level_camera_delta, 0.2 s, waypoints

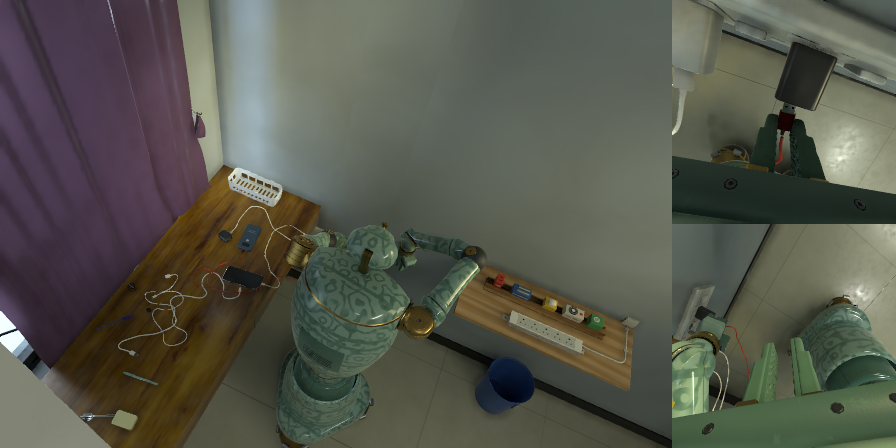R 491 1767 1127, 1 100 0, 38 0 -93, 16. L 381 2088 1307, 3 100 9, 95 0 -31, 14. Base. Camera 2120, 10 80 60, 99 -12 0

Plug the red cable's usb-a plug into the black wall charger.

R500500501500500500500 L505499499499501500491 B500500500
